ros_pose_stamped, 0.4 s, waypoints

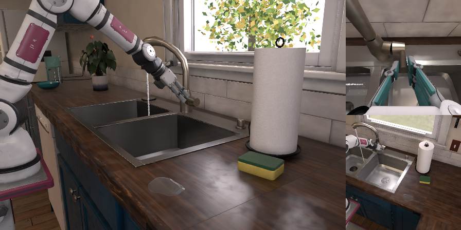R 958 -42 1023, 69 -2 -72, -2 -100 1, 20. Camera 305 -982 1228, 52 82 -24, 84 -55 -2
pose: {position: {x: 0.9580, y: -0.0417, z: 1.0234}, orientation: {x: 0.929, y: -0.010, z: 0.371, w: 0.007}}
gripper: {position: 0.0197}

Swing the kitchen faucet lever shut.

pose: {position: {x: 0.9488, y: -0.0414, z: 0.9847}, orientation: {x: 0.906, y: -0.011, z: 0.423, w: 0.011}}
gripper: {position: 0.0096}
